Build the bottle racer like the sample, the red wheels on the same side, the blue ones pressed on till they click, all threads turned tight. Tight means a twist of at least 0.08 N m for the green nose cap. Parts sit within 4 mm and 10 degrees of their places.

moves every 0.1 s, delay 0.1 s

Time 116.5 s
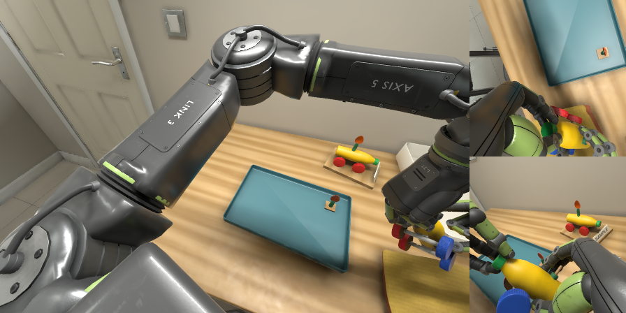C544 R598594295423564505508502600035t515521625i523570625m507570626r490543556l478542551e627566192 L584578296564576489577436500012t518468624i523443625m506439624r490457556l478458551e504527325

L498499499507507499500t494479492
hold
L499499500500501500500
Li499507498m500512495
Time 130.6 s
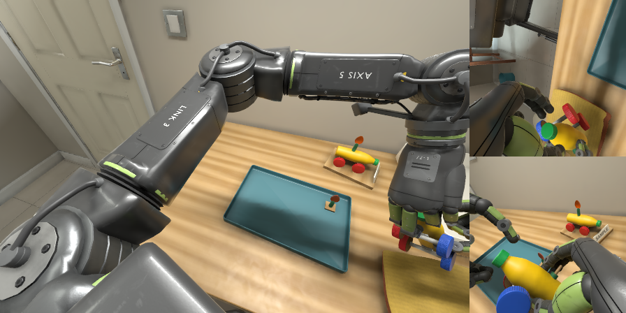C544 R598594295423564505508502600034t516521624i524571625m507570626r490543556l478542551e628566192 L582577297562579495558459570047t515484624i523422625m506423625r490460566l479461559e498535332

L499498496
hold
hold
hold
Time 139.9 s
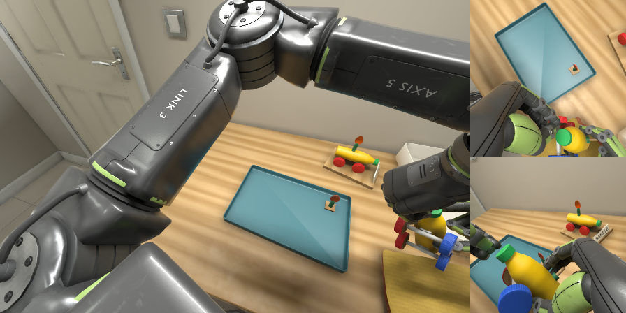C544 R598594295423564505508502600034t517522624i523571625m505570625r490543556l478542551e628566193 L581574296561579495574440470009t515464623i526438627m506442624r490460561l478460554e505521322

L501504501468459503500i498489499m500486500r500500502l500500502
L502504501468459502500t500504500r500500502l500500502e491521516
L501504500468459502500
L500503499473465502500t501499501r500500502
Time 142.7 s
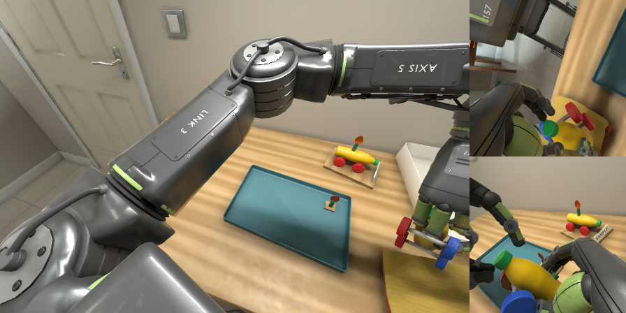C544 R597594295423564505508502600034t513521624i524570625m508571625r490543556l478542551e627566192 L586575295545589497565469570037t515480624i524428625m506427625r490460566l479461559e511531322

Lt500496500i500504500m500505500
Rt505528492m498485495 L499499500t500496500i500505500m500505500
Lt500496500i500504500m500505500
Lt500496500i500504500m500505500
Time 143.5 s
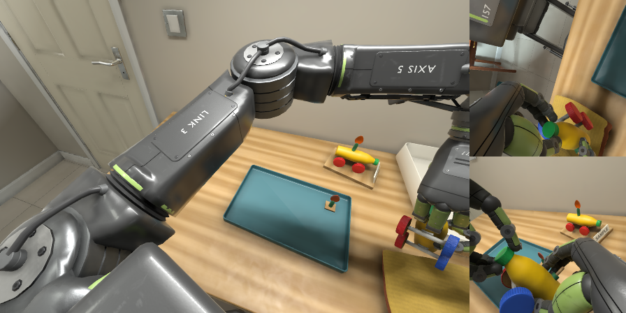C544 R598594295423564505508502600034t515521624i524571625m506571625r490543556l478542551e627566192 L587575295545589497565469570018t515472625i524439625m506438626r490460566l479461559e511531322

L498499500501503500500t500501500i500503500
L499499500507514500500t501489497i499503498m500506497r500500499l500500499
L499499500511522499500t502480494i499505497m500509496r500500497l500500497
L499499499508516499500t501483495i499505498m500508497
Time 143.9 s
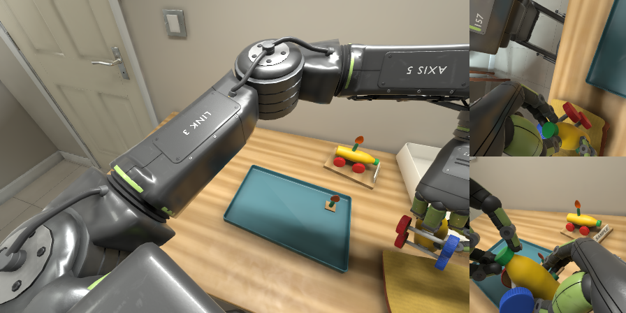C544 R597594295423564505508502600034t516521624i524571625m506570625r490543556l478542551e627566192 L587575295545589497576464554015t516470624i524441625m506439625r490460564l479461558e514530319

Lt500483495i499508498m500509497r500500497l501500497
Rt501529491m500486495 Lt498484495r500500497
Lt498482494i498509497m500510496l500500498
Lt498478492i498510496m499511495r500500497l500500498
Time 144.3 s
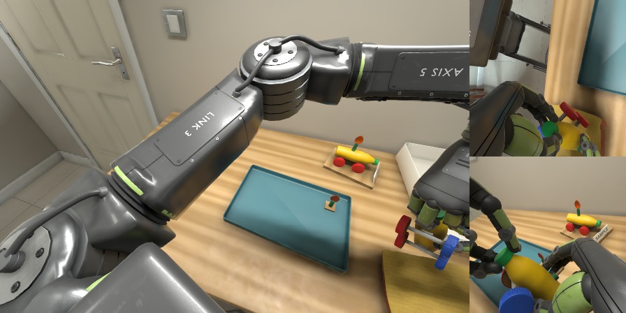C544 R597594295423564505508502600034t515521624i524571625m507571625r490543556l478542551e627566192 L587575295545589497578462549014t517469624i524441625m506439625r491460561l479461555e514529318

Lt499477492i498511496m499512495l500500498
L498498499503505500500t498477492r499499497l500499498
L498498500511521499500t498478492i498510496l500499498
L499499500515529498500t498480493i498509497
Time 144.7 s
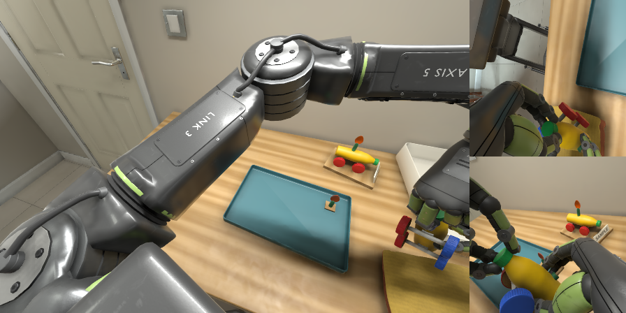C544 R597594295423564505508502600034t515521624i524570625m507571625r490543556l478542551e627566192 L586575295545589497581460543013t517468624i524442625m505439625r490459558l479460553e515529317

L499499499510519499500t497478492i498510496r500499499l500499499
L498499500t495478492
L498499501501501500500r500499499l500499499
Lt494478492r500499499
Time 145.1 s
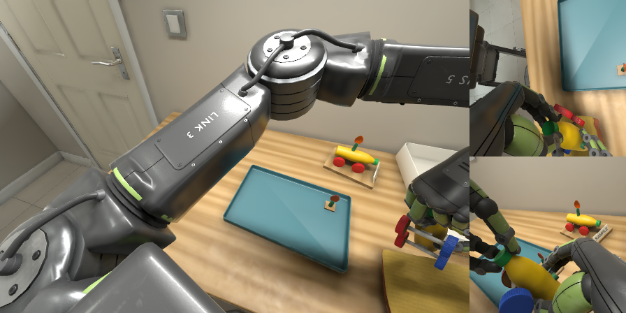C544 R597594295423564505508502600034t515521624i524571625m507570625r490543556l478542551e627566193 L587575295545589497588456518013t519468624i524441625m505440625r490458556l478459551e516527314

hold
Lt493478492
R497499500501498499500 L498498500t495486495i499507497m501507497
R492499504503494498500 L498497500t499497499i500502499m500502499
R484500509506488497500 L497496501t500502500i500499500m500499500
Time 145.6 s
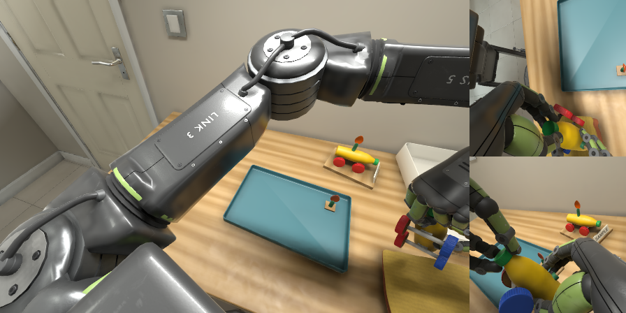C544 R597594295423564505508501600034t516521624i524571625m507570625r490543556l478542551e627566193 L587575295545589497588456518013t519468624i524441625m505440625r490458556l478458551e517527314

R474502516511481494500 L495494501t499503500i500497500m500496500
R467504521516475493500 L494491501t498506500i500493500m500492500r500501501l500500501
R462505523520472493500 L493486500t497509500i499491500m501489500r500501504l500502504
R460508524522472493500e490520545 L492484499t497506500i498495499m501491499l500501503
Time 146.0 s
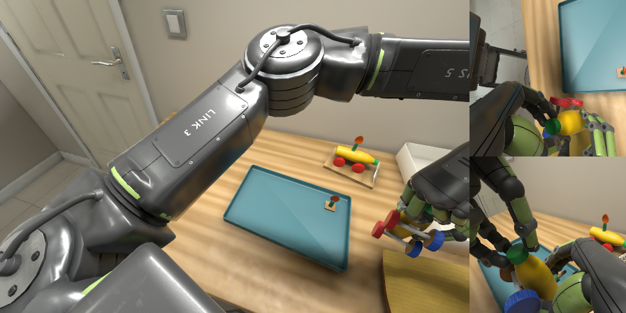C544 R588595301428569496482486597034t515521624i524570625m507571626r490543556l478542551e627571204 L585573296545589498588456517024t519472624i526431626m505434625r490458556l478458551e515525315

R460512524523473494500e486520545 L493486498t497503500i497502498r500501507l501502505
R460514523525474495500m499489497e482521545 L495490499i497505498m501500500r500501505l500500503
R462515523526476497500 L497495499i499503500m501502501r500501505l500500503
R463517523526477499500 Lt499500500i501502501r500500502l500500502
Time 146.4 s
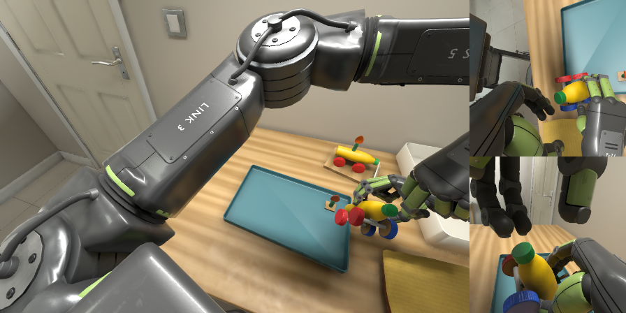C544 R572600310435576494444458571034t516521624i524570625m507570625r490543556l478542551e621580224 L583568296545589498588456517037t516478624i523427624m506426625r490460563l478460556e514522315

R464520522527478500500 Lr500500502l501501502
R464522522528479502500 Ll501500501
R465523521528480503500 Ll501500501
R469522519526483503500
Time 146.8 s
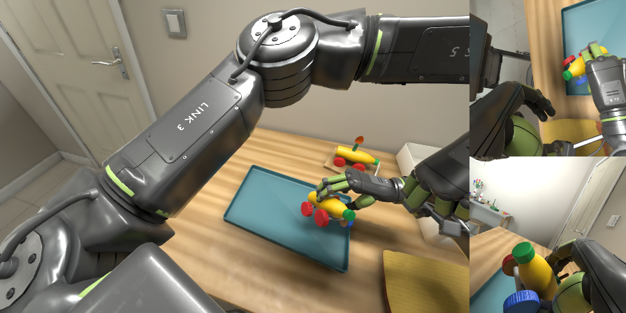C544 R556609320434575503428436527034t516521624i524570625m506570625r490543556l478542551e607590241 L583568295545589497588456517035t515478624i524429625m507428626r490460566l479461559e514522315

R477517514519488503500
R485511508512493502500
R493504503506497501500
hold
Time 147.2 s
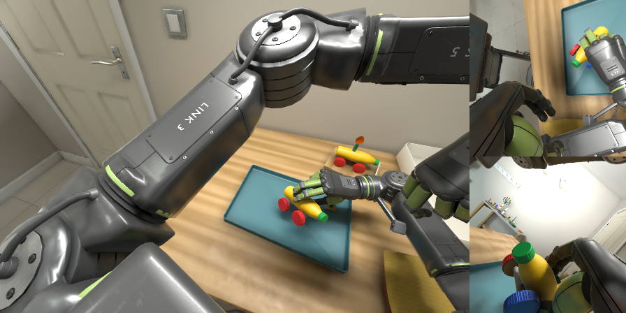C544 R546617326429569511430429493034t516521624i524570625m506570625r490543556l478542551e593593253 L583568295545589497588456517035t515478624i524429625m507428626r490460566l479461559e514522314

hold
hold
hold
R500499499
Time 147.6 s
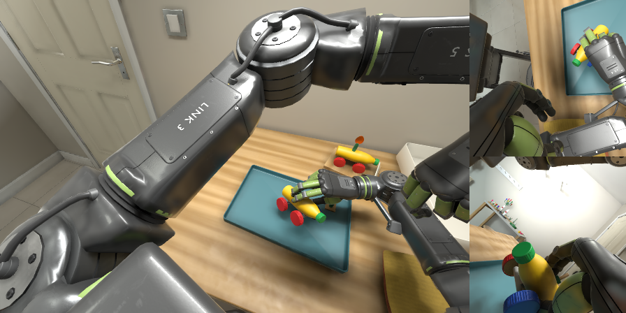C544 R546617327428569511430429492034t516521624i524570625m506570625r490543556l478542551e593593254 L583568295545589497588456517035t515478624i524429625m507428626r490460566l479461559e514522314

hold
R500499500
hold
hold
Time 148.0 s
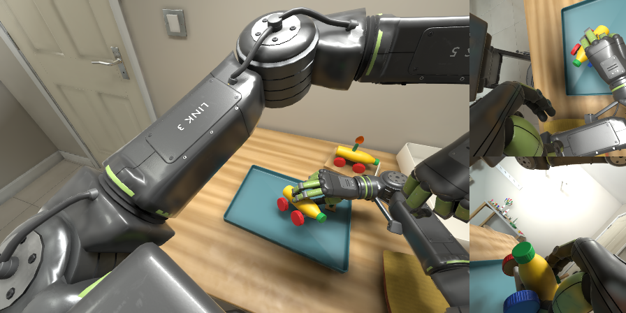C544 R546617327429569511430429492034t516521624i524570625m506570625r490543556l478542551e593593254 L583568295545589497588456517035t515478624i524429625m507428626r490460566l479461559e514522314

R499499499503499499500t499529491e501497501
R499501498506499499500e502498500
R499503498509499499500
R499504498512499499500
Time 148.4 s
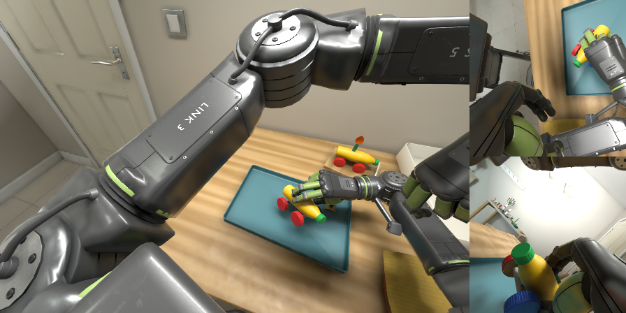C544 R546618327429569515430430487034t515521624i524570625m506570625r490543556l478542551e593592253 L583568295545589497588456517035t515478624i524429625m507428626r490460566l479461559e514522314

R499505498514499498500
R499505497515499498500
R499505497514499498500
R499505498512499498500
